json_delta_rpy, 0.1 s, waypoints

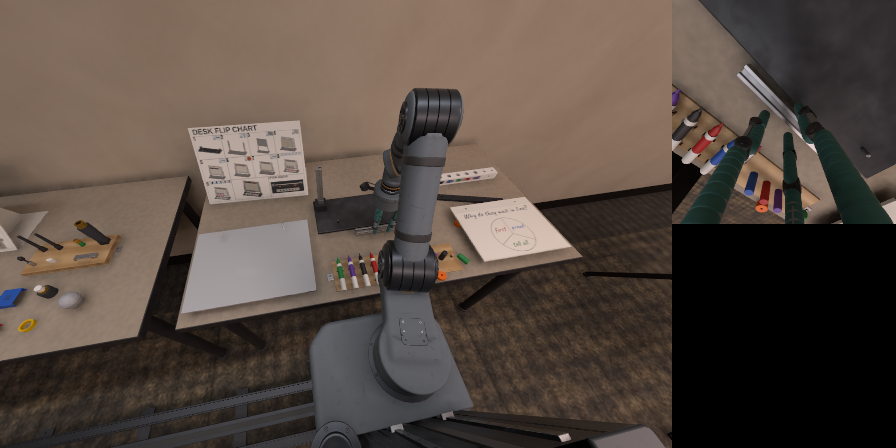R 497 -102 37, -1 0 -100, 100 0 -1, 46. Base. Camera 14 156 734, 60 -11 -79, -17 -98 0

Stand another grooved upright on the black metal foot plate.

{"arm": {"position": {"x": 0.0, "y": 0.0, "z": -8.9}, "rotation": {"roll": 0.4, "pitch": -0.2, "yaw": -0.1}}}
